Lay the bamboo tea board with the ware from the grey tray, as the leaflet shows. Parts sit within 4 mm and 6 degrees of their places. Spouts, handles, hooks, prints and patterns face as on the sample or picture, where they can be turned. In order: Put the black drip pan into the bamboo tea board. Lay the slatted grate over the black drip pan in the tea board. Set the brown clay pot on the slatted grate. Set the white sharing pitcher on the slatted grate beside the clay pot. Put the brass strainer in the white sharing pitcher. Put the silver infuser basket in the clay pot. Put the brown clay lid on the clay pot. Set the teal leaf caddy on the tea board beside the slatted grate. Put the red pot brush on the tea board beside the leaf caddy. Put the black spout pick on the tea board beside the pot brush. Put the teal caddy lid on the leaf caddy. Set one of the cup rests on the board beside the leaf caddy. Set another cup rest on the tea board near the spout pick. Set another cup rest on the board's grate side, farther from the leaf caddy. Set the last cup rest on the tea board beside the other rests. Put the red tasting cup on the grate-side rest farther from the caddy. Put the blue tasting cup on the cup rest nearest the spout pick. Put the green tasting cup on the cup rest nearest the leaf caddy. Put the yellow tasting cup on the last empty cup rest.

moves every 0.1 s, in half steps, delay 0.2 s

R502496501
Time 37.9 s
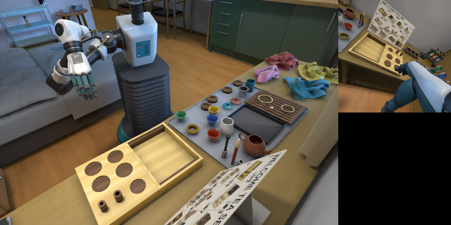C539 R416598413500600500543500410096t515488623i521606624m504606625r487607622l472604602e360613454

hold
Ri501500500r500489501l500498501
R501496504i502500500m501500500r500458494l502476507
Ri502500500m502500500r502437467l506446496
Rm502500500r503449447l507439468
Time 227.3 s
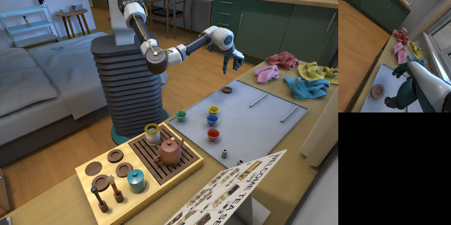C539 R575622487500600500584500555062t515508624i524585625m506585625r490541566l479539560e479589453

R499564498
R501580498
R500586500
R500580500
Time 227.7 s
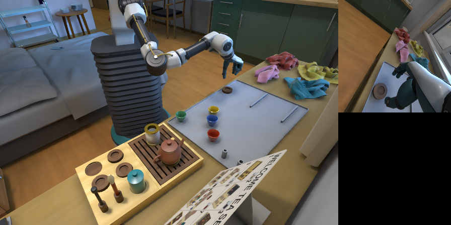C539 R575631487500600500584500555062t515508624i524585625m506585625r490541566l479539560e478593456

R498562501
R498544501
R499528502
R499520502
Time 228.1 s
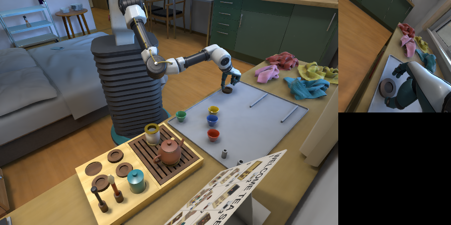C539 R575646486500600500584500555062t515508624i524585625m506585625r490541566l479539560e477602463

R498512501
R498506501
R498502501
hold
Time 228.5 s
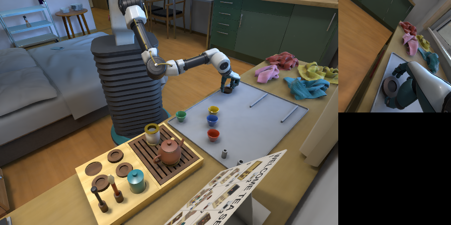C539 R576651486500600500584500555062t515508624i524585625m506585625r490541566l479539560e476605466

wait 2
Rt500505500i500495500m500495500
hold
Rt500505500i500495500m500495500
Rt500499500i500495500m500495500
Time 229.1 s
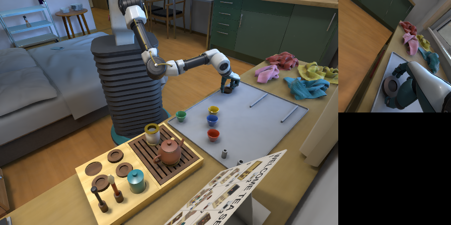C539 R576651486500600500584500555060t515509624i524584625m506584625r490541566l479539560e476605466

Rt500501500i500499500m500499500
Rt500506500i500498500m500499500r500500499l500500499
Rt501512499m500498499r500500497l501500497
Rt500510499i499497499
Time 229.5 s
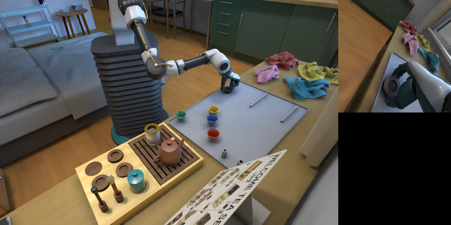C539 R576651486500600500584500555054t515510624i524579626m506579625r490541566l479539560e476605466

R498488501500498500500t500510499i499495499m500495499r500500497l501501497
R498472501t500508499i499494499m500494499r500500497l501501497
R496454491500492500500
R488442472500484500500r500500497l500500498
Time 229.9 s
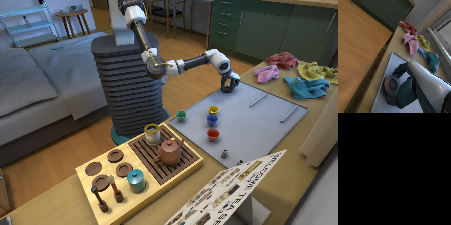C539 R575651486500600500584500555052t515513624i524580625m506580625r490540563l479539557e476605466

R481434453500474500500
R478430442500466500500t501509499r500501497l500500498
R477430436500462500500
R474432434500462500500
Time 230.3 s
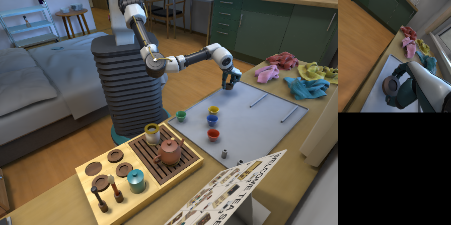C539 R574641481500600500577500563052t515513624i524580625m506579625r491540559l479540554e477595457

R474434434500462500500m500496499r499501498l500501499
R475438438502464501500
R480446447502468501500
R484458461500476500500r500501499l500501499
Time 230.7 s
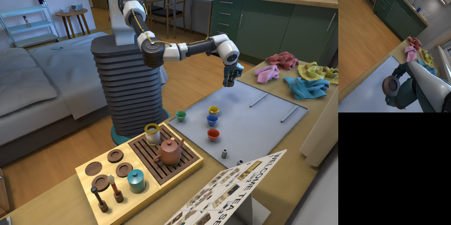C539 R569628468501600499558500581052t515513624i524580625m506579625r490541557l479540552e477575445

R488474478500484500500
R493486489
R496494499
hold
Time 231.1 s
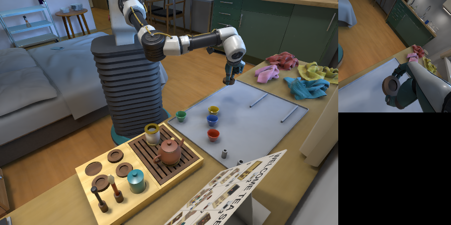C539 R567621459501600500544500590052t515513624i524580625m506579625r490542556l478541551e479569444

hold
B500499498
B500497491
B501495481
Rt499509499 B501493470
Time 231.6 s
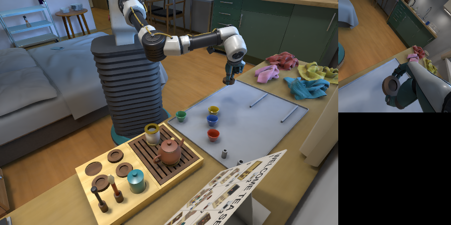C539 R566620458500600500542500591052t515513624i524580625m506579625r490543556l478542551e480569444

B501490461
B501487452
B501485444
B501483436
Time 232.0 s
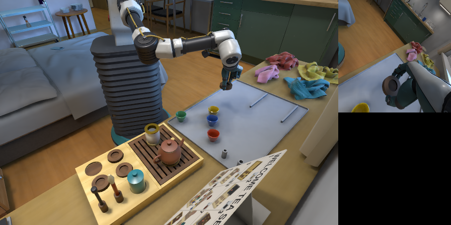C539 R559620445500600500549500587052t515513624i524580625m506579625r490543556l478542551e471569437

B502481430
B502480426
Rt501509500m500495499 B501479422
B501479420
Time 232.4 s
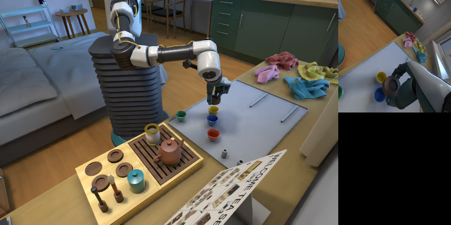C539 R538620415500600500564500576052t514513624i524580625m506579625r490543556l478542551e450569424

B501479418
B501478418
B501479421
B502480424
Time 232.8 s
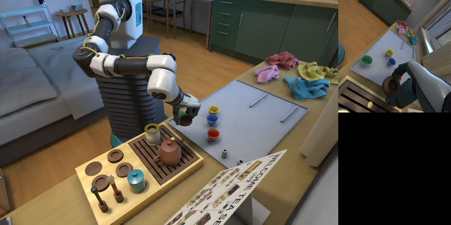C539 R503620384500600500581500559052t515513624i524579625m506579625r490543556l478542551e420569414

B502481428
B501482433
B501484440
B501486448
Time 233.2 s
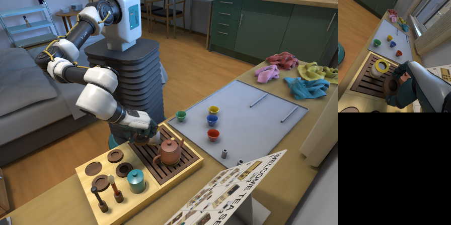C539 R464620363500600500592500539052t515513624i524579625m506579625r490543556l478542551e390569411

B501488456
B501491465
B501494475
B501496485
